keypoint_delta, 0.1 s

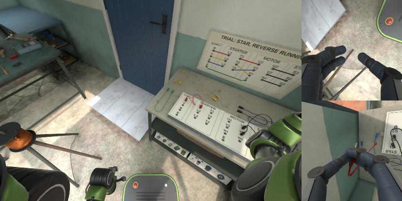R 726 364 147, 33 90 -28, -76 43 48, 0, tips 0 -10 145, 12 -2 143, -12 12 147. L -221 855 84, -7 90 43, 16 44 -88, 22, tips 0 20 145, 12 -19 146, -12 -19 146. Base. Head 0 53. Camera 1551, 0 80 60, 100 0 0

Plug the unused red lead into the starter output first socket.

R500500500t500508497i500500499m500481490 L500500500501502496500498504t500499500i500499500m500500500 B500500500
